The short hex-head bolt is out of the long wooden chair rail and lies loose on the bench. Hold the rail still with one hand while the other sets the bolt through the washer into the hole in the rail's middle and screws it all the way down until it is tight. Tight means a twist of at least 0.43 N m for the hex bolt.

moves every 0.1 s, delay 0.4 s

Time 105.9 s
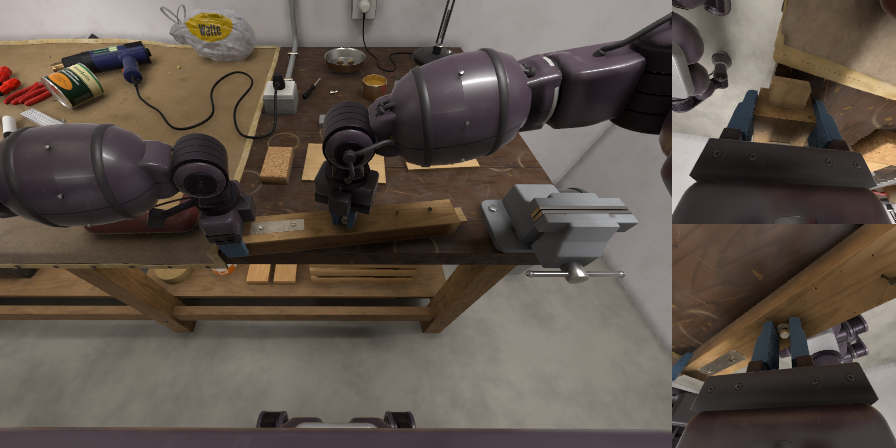C553 R505597328500600500598500480016e588526319 L453604322500600500487500599060e374544291

R501500500500442500500e498493501
R500500500500442500500
R500499500500441500500
R500500499500441500500
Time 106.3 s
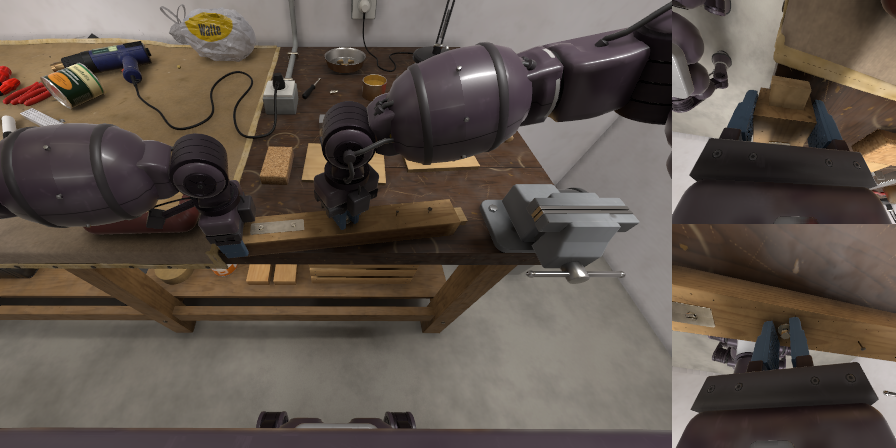C553 R505597327500600500574500567016e587523320 L453603321500600500487500599060e373544290

R500500500500442500500e498493500
R500500500500442500500
R500499500500441500500
R501500499500441500500e498494501
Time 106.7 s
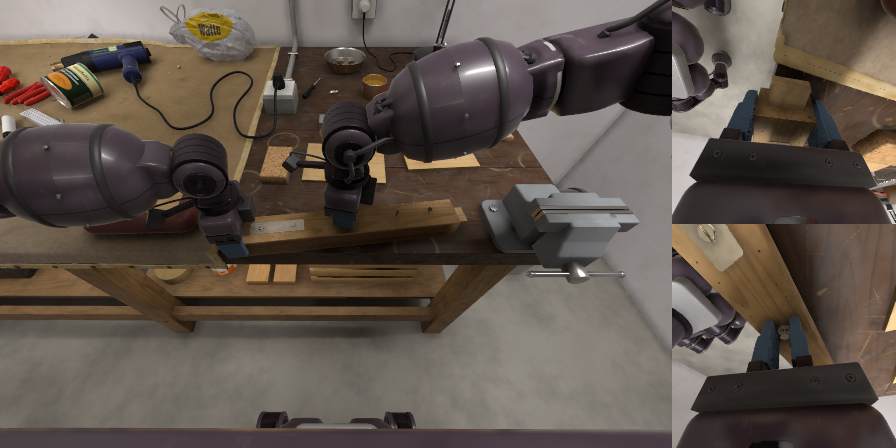C553 R505596327500600500511500599016e587520320 L453603321500600500487500599060e373544290

R500500500500441500500
R500499500500441500500
R500499500500441500500
R500500500500442500500e497494500
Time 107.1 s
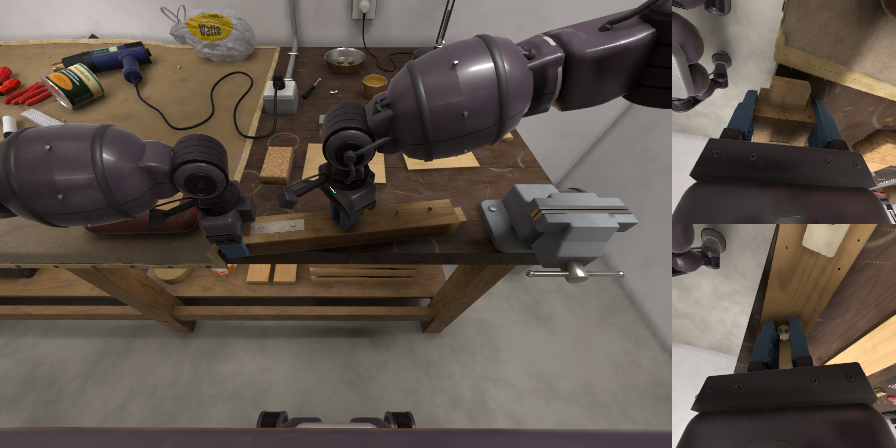C553 R505597327500600500427500568016e586518320 L453604321500600500487500599060e373544290

R500500500500442499500
R500500500500441500500
R500500500499441500500
R500500500500443500483e498495501
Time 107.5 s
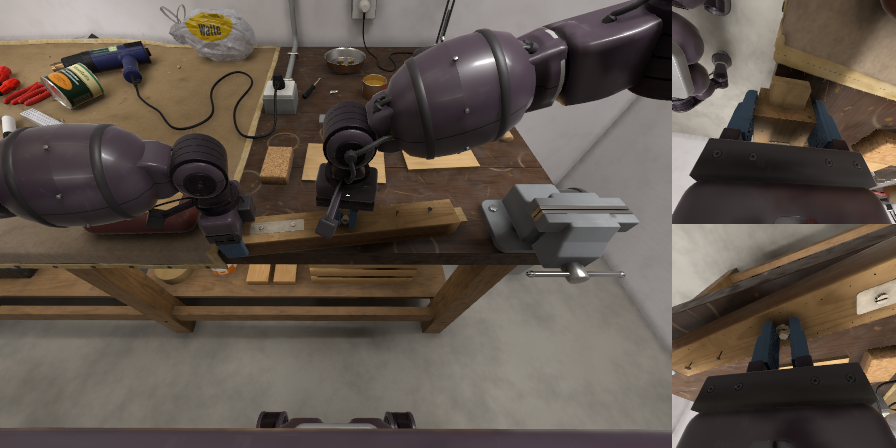C553 R505597327500600500400500492016e585516320 L453603321500600500487500599060e373544290

R500499500500460500500
R500500499500482500500
hold
hold
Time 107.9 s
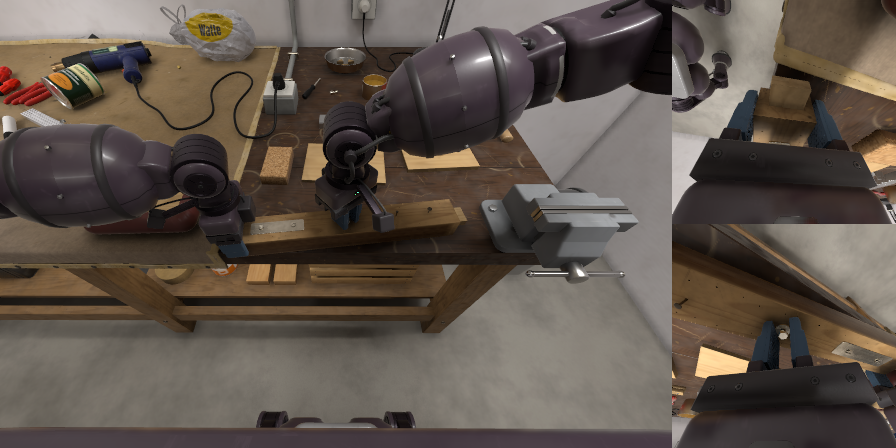C553 R505597327500600500431500428016e585515321 L453604321500600500487500599060e373544290

hold
R500500499500502500500
R500500499500519500500
R500500499500541500500
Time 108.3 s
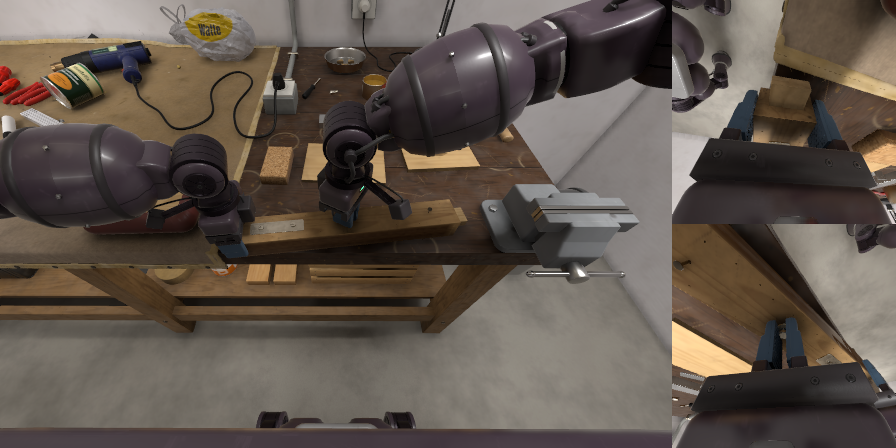C553 R505597327500600500452500412009e584514321 L453603321500600500487500599060e373544290

R499500499500555500500
R499500499500558500500e501503500
R499500499500559500500
R499500499500559500500
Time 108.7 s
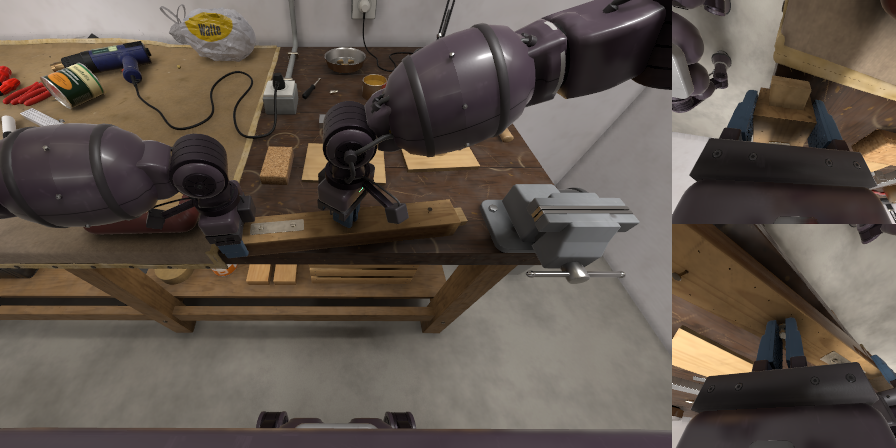C553 R505597327500600500438500422008e584514321 L453603321500600500487500599060e373544290

R499500499500560500500
R499500499500560501500e502503499
R499500499500559501500
R499500499500559500500
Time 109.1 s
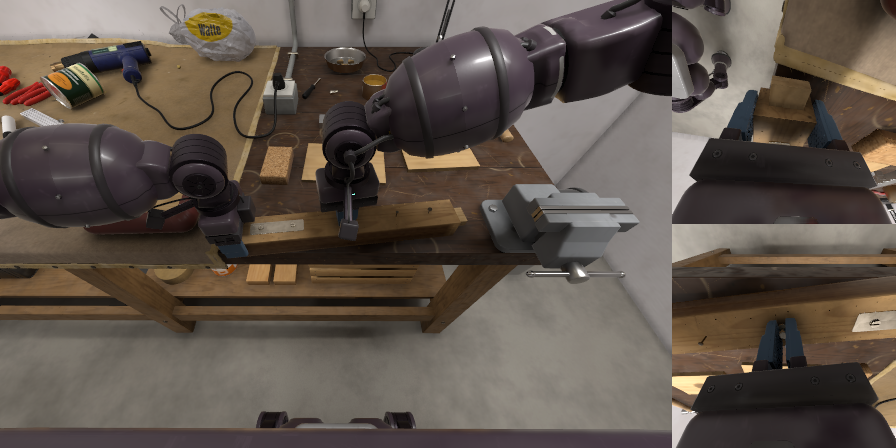C553 R505597327501600500400501492008e585515321 L453603321500600500487500599060e373544290

R499500499500559500500
R499500499500560500500
R499500499500560500500e501504500
R499500499501559500500
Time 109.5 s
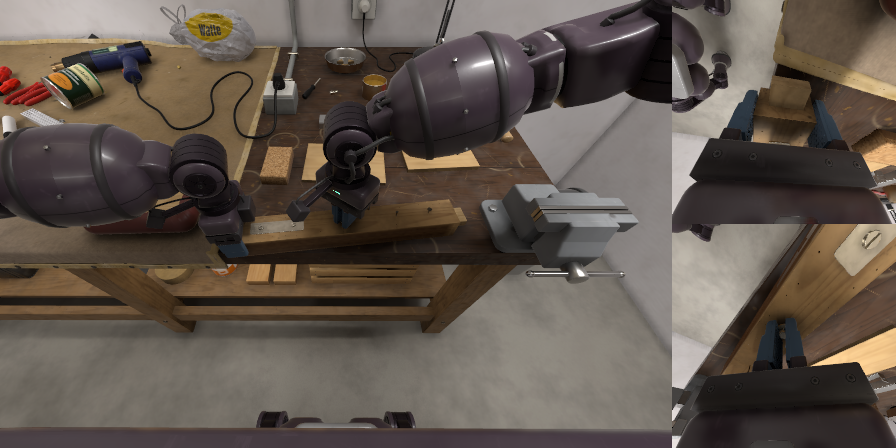C553 R505597328500600500427500568008e586517320 L453603321500600500487500599060e373544290

R499500500501559500500
R499500500500559500500
R499500500500560501500
R499500500501560500500e502505499
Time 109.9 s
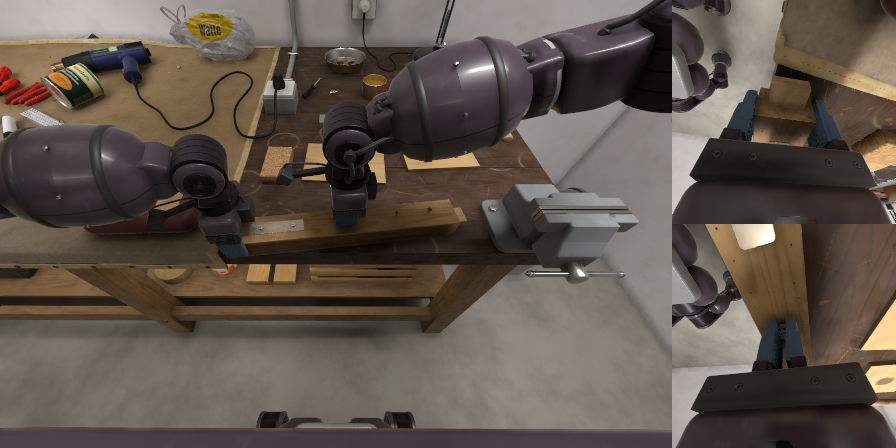C553 R505597327501600500511500599008e586520320 L453603321500600500487500599060e373544290

R499500500501559500500
R499500500500559500500
R500500500500559500500
R500500500500560500500e501505500
